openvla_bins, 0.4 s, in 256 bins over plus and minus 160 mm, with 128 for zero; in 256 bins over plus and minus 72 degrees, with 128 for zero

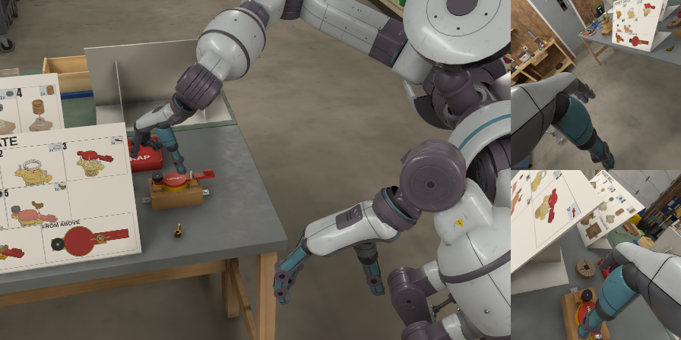R -245 -25 1494, -3 83 55, -88 -28 38, 84, tips 21 -13 152, 22 129 153, 8 55 97. L 117 180 927, 0 83 55, 100 0 1, 119, tips 21 14 152, 30 -130 154, 6 -130 154. Base. Camera 925, 0 -83 -55

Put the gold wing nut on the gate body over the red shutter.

134 129 118 128 127 128 152 128 138 129 128 121 130 128 129 126 128 128 128 128 128 128 255 128 128 128 128 128 128 128 128 128 128 128 128
